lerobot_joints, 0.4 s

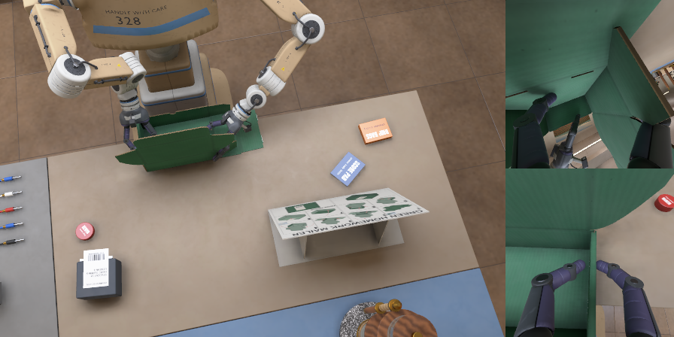R joints 95 -7 -128 116 -80 -49 -49, 401 -113 74, 67 2 -75, 2 -100 -1, 14, tips 0 -15 143, 0 16 146. L joints 50 48 -90 99 -8 -1 -60, 419 107 36, 39 -76 -52, 91 23 34, 105, tips 0 61 146, 0 -60 147. Torso joints 482. Base. Camera 1040 119 1545, -32 7 -94, 20 98 1
{"right_j1.pos": 94.7, "right_j2.pos": -6.6, "right_j3.pos": -128.1, "right_j4.pos": 116.2, "right_j5.pos": -79.6, "right_j6.pos": -48.7, "right_j7.pos": -49.0, "right_grip.pos": 11, "right_thumb_x.pos": 0.0, "right_thumb_y.pos": -14.7, "right_thumb_z.pos": 143.5, "right_index_x.pos": 0.0, "right_index_y.pos": 16.1, "right_index_z.pos": 145.6, "left_j1.pos": 50.2, "left_j2.pos": 47.7, "left_j3.pos": -90.1, "left_j4.pos": 98.7, "left_j5.pos": -7.5, "left_j6.pos": -0.7, "left_j7.pos": -60.2, "left_grip.pos": 83, "left_thumb_x.pos": 0.0, "left_thumb_y.pos": 61.0, "left_thumb_z.pos": 146.2, "left_index_x.pos": 0.0, "left_index_y.pos": -60.4, "left_index_z.pos": 146.5, "t1.pos": 482.0, "forward.pos": 0.0, "left.pos": 0.0, "turn_left.pos": 0.0}

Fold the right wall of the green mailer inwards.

{"right_j1.pos": 100.7, "right_j2.pos": -14.8, "right_j3.pos": -125.2, "right_j4.pos": 108.8, "right_j5.pos": -72.4, "right_j6.pos": -33.9, "right_j7.pos": -53.8, "right_grip.pos": 13, "right_thumb_x.pos": 0.0, "right_thumb_y.pos": -16.7, "right_thumb_z.pos": 144.9, "right_index_x.pos": 0.0, "right_index_y.pos": 17.9, "right_index_z.pos": 145.8, "left_j1.pos": 49.0, "left_j2.pos": 47.0, "left_j3.pos": -90.8, "left_j4.pos": 98.0, "left_j5.pos": -6.0, "left_j6.pos": -2.2, "left_j7.pos": -62.8, "left_grip.pos": 90, "left_thumb_x.pos": 0.0, "left_thumb_y.pos": 60.0, "left_thumb_z.pos": 146.5, "left_index_x.pos": 0.0, "left_index_y.pos": -71.3, "left_index_z.pos": 144.7, "t1.pos": 482.4, "forward.pos": 0.0, "left.pos": -0.1, "turn_left.pos": 0.0}
